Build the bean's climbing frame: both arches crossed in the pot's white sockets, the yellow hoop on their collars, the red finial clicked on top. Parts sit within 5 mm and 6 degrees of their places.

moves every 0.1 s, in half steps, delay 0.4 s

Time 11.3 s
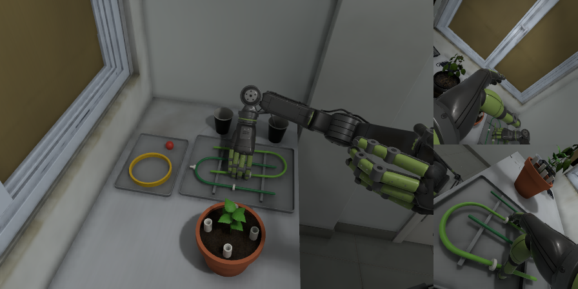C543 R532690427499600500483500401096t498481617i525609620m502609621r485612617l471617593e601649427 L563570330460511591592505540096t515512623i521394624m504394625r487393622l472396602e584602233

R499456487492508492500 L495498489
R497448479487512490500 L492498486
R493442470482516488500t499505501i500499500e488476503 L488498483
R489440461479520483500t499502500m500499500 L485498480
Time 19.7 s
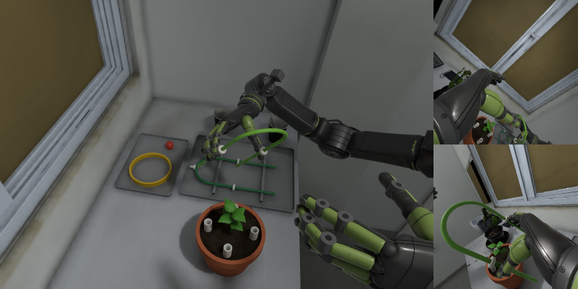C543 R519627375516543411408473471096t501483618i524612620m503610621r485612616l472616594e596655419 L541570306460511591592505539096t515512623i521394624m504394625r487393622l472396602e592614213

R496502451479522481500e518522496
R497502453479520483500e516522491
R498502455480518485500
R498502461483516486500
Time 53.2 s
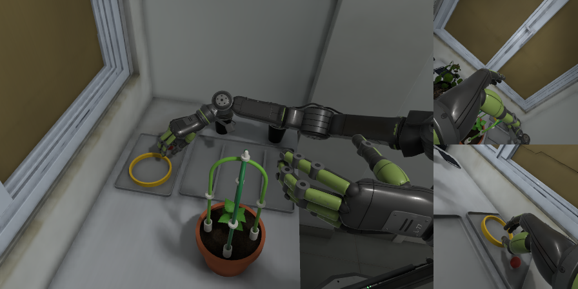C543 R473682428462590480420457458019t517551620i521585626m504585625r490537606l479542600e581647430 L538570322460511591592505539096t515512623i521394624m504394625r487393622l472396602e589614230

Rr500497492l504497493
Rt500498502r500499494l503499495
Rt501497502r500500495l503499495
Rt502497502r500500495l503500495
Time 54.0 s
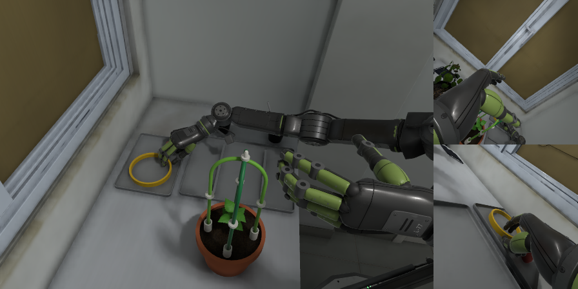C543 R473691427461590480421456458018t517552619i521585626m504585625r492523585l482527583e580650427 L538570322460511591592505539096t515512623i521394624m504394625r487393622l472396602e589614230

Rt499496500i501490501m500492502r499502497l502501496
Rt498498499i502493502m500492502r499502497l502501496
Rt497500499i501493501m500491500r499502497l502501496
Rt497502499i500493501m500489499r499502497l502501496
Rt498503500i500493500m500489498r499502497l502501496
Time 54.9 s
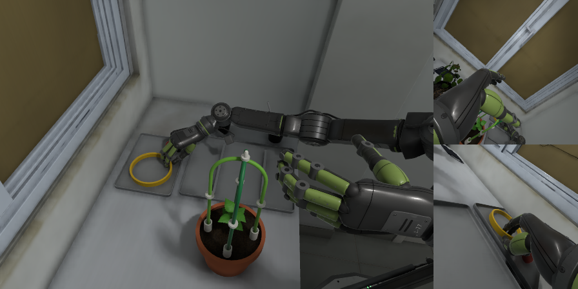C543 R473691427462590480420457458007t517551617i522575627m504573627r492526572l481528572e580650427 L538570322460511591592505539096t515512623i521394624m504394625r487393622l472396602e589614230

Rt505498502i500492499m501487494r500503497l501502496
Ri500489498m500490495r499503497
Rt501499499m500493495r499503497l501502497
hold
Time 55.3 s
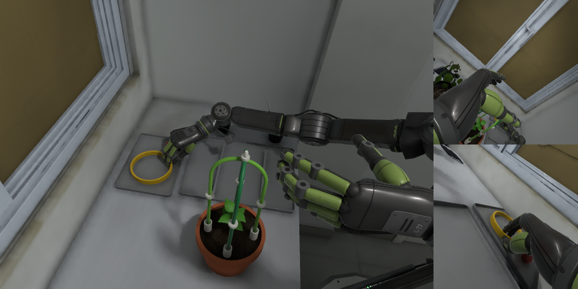C543 R473691427461590480421456458001t517551620i522569628m504565627r491529567l481529567e580650427 L538570322460511591592505539096t515512623i521394624m504394625r487393622l472396602e589613230

R505498498
R505488498
R507466495
R510444489500498500500t495508497m500507504r499503498l500502497
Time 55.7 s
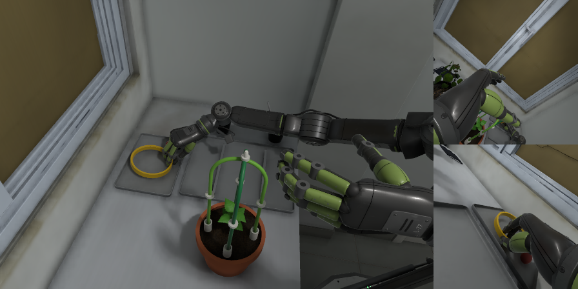C543 R473690427461590480421456458000t520550622i522568628m504561625r491532563l481531563e580649427 L538570322460511591592505539096t515512623i521394624m504394625r487393622l472396602e589614230

R519426479t492513494m500510504
R527416471500498500500t491517492m500512504r499503498l500502497
R532408464500496500500t495518491l500502497
R536406458499496498500t502516491m499496499l500502497e524472540
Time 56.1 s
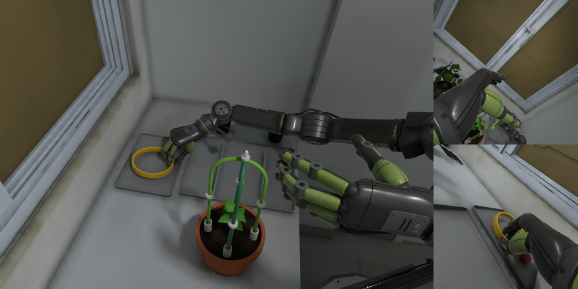C543 R473689427462590480420457458001t520546622i522565628m504559623r491534561l481532562e581650429 L538570322460511591592505539096t515512623i521394624m504394625r487393622l472396602e589614230

R537406455t511510494m499493498l500502497
R537404455499496498500
R537404455
R538404457499496498500
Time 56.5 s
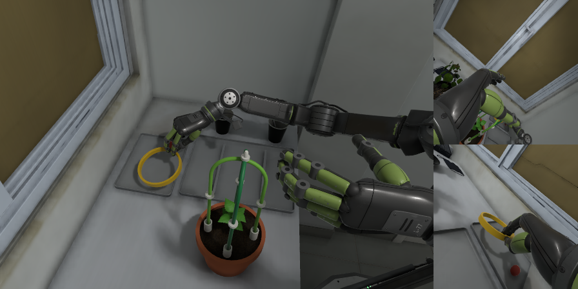C543 R478670421462590480421457456000t509555618i522565628m504574628r490537559l480535558e588648437 L538570322460511591592505539096t515512623i521394624m504394625r487393622l472396602e589614230

R538404457500496496500t504493503m500497499l500501499
R538404457t505487506
R537406455499496498500t506483507
R537406455499496498500t502493503
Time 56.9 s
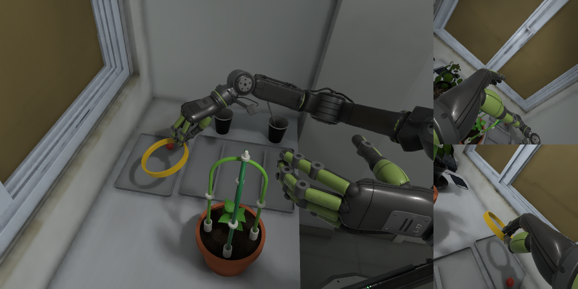C543 R486650411464591479421458454000t515556617i523568628m503571627r490538559l479536555e592641443 L538570322460511591592505539096t515512623i521394624m504394625r487393622l472396602e589614230

R539404454499496498500t498503499
R532424464499496498500t497508497i500499500
R516462482t497507497
hold
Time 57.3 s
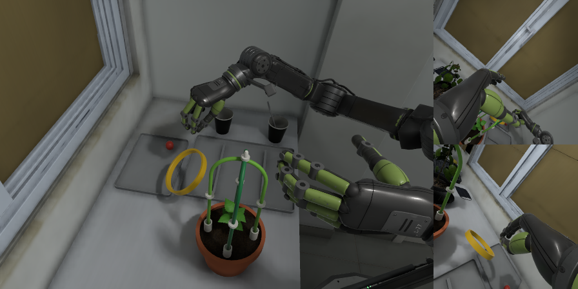C543 R494630402466592479422460452004t520545622i522559627m503568626r490538559l479537554e589634444 L538570322460511591592505539096t515512623i521394624m504394625r487393622l472396602e589614230

Rt499503499
hold
R503496497
hold
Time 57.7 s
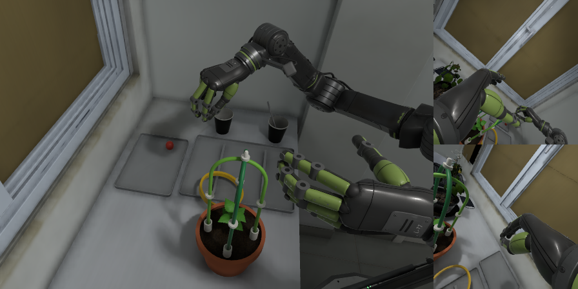C543 R500615395468592478422461451001t518548621i522559627m503568626r490538559l479537554e585629442 L538570322460511591592505539096t515512623i521394624m504394625r487393622l472396602e589614230

R504496498t500502499
R505500498500502500500
R509506496500506500500
R515516495501514502500
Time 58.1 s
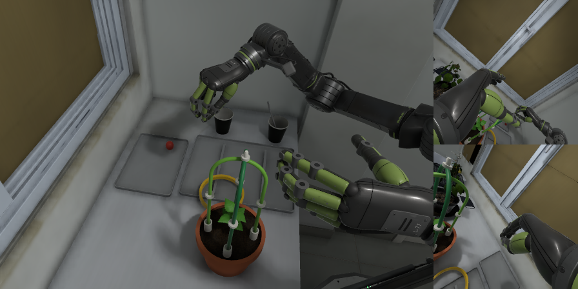C543 R500615395468592477422461451000t517549621i522559627m503568626r490538559l479537554e585629442 L538570323460511591592505539096t515512623i521394624m504394625r487393622l472396602e589614230

R523528492501520502500
R532538488501526502500
R537544486501532502500
R538550483501534502500
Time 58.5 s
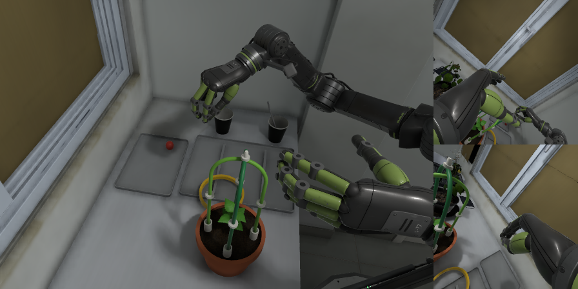C543 R500615394468592478422461452000t517549621i522559627m503568626r490538559l479537554e586629443 L538570322460511591592505539096t515512623i521394624m504394625r487393622l472396602e589614230

R537550484501534502500
R538550483501536502500
R538550483500536500500
R537552484500534500500
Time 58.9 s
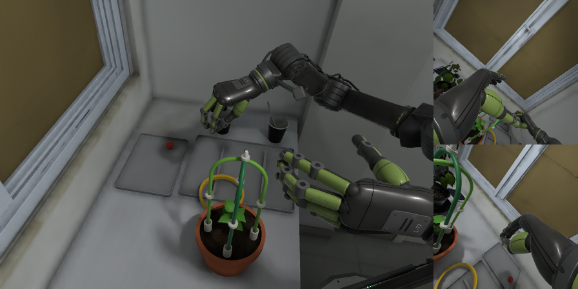C543 R507624393463592486414460469000t517549621i522559627m503568626r490538559l479537554e594632448 L538570323460511591592505539096t515512623i521394624m504394625r487393622l472396602e589614230

R537558486501534502500
R535564485501534502500
R533572486501532502500
R531582486501530502500
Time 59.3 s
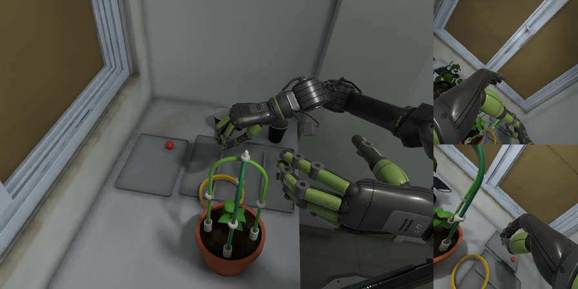C543 R514636390459591496409459493000t517549621i522559627m503568626r490538559l479537554e597635449 L538570322460511591592505539096t515512623i521394624m504394625r487393622l472396602e589614230

R531592486501528502500
R527588488502526499500e501550471
R524576490502522499500
R518556492503518501500
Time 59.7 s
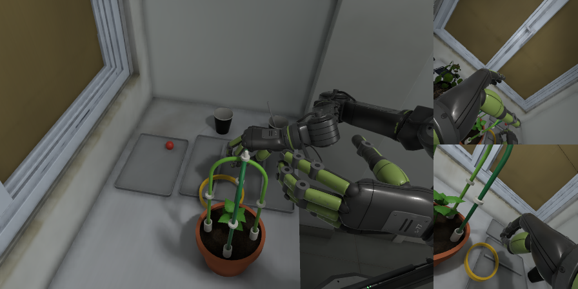C543 R521648387458591505410458513000t517549621i522559627m503568626r490538559l479537554e596644445 L538570322460511591592505539096t515512623i521394624m504394625r487393622l472396602e589614230

R514536496501512502500
R509518496500506500500
hold
R502500499
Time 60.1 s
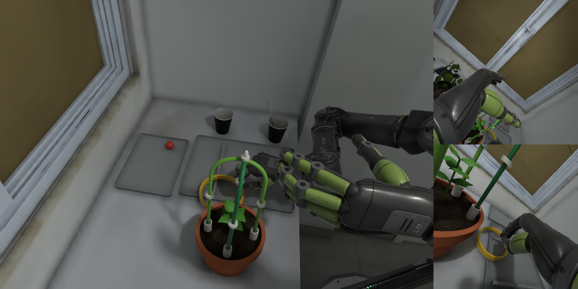C543 R528670385460590515416457533000t517549621i522559627m503568626r490538559l479537554e596655439 L538570322460511591592505539096t515512623i521394624m504394625r487393622l472396602e589613230

hold
hold
hold
hold
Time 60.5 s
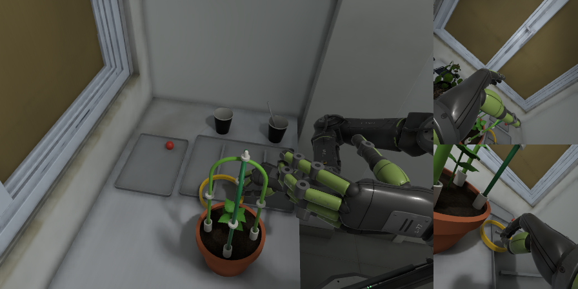C543 R529675385460590518418456538000t517549621i522559627m503568626r490538559l479537554e597659436 L538570322460511591592505539096t515512623i521394624m504394625r487393622l472396602e589614230

R500498500
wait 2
Ri500501500m500502500
Ri498507500m501508499
Rm501508499
Ri499507500m500509500
Ri500507500m500510500
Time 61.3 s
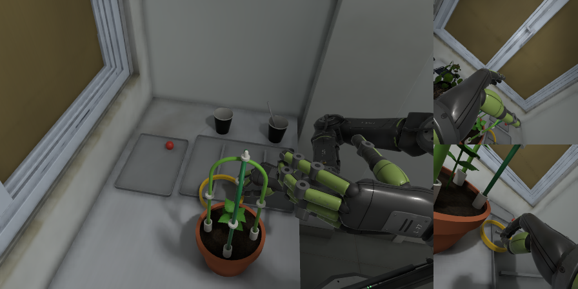C543 R529675385460590518418457537000t517549621i522559627m503568626r490538559l479537554e597659437 L538570322460511591592505539096t515512623i521394624m504394625r487393622l472396602e589614230

Ri500507500m500509500
Ri500507499
Ri500507499
Ri500508499
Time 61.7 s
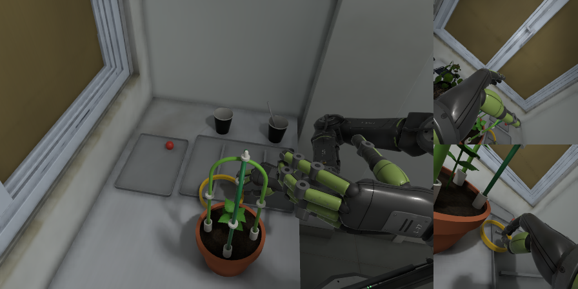C543 R529675385460590518418457537006t517550620i520566627m504576626r490538559l479537554e597659437 L538570322460511591592505539096t515512623i521394624m504394625r487393622l472396602e589614230

Ri501510499
hold
hold
hold
